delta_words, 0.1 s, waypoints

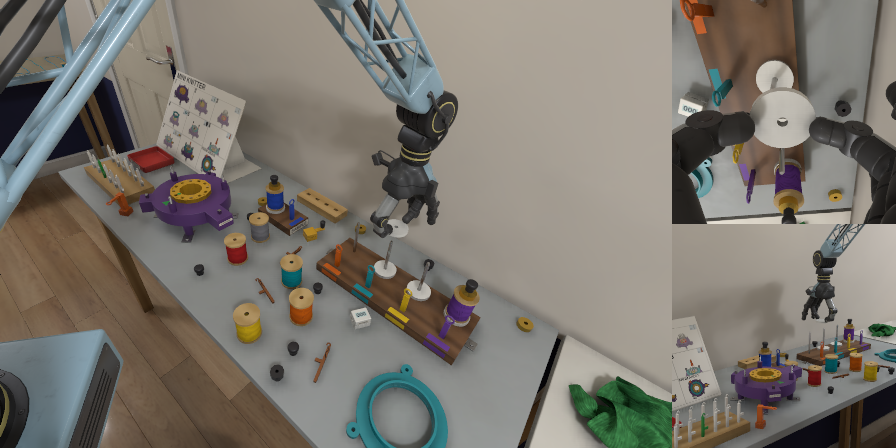R 181 479 598, 0 100 1, 77 -1 64, 44, tips 0 -36 159, 30 95 176, 0 31 161, -30 95 176. Base. Camera 645, 5 63 78, 100 -8 0

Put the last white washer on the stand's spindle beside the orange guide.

R left 79 down 9 away 47 cw 24 close 14t500508496i500500500m500488495r500501500 B500500500
